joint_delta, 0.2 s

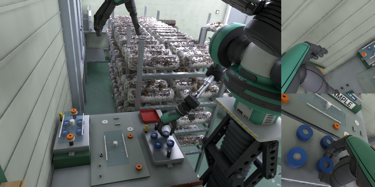R joints -33 39 -24 132 -17 -64 65, 259 -193 56, 0 2 -100, 97 -24 0, 31, tips 16 23 125, 23 69 125, 6 69 125, -10 42 56, -22 42 51. L joints 121 5 -86 61 -97 91 -124, 532 -50 606, 0 0 -100, -100 0 0, 96, tips 15 12 123, 21 -106 124, 4 -106 125, -13 -107 122, -28 -104 102. Torso joints 448. Base. Camera 603 526 720, -22 -85 -48, -97 22 6

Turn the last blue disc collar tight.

R529316488462353316627485t502515497i499494498m500493498r500500500l501499500 L500497499496500499499500 B500500500
